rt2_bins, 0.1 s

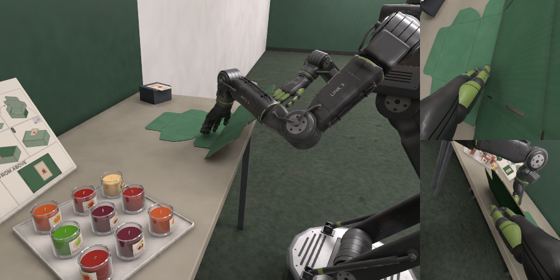R 332 43 872, 4 7 -100, 51 86 8, 30, tips 55 104 74, 27 144 96, 4 154 102, -18 144 97, -41 124 83. L 489 255 807, -29 16 -94, -83 44 33, 30, tips 56 -103 74, 27 -144 97, 4 -154 101, -17 -145 97, -40 -121 88. Base. Camera 3 1137 1257, 48 -77 -42, -84 -54 2

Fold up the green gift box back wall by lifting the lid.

0 122 118 111 128 128 128 176 128 128 128 128 128 128 128 128 128 128 128 128 128 128 128 128 128 128 128 128 128 213 128 128 128 128 128 128 128 128 128 128 128 128 128 128 128 128 128 128
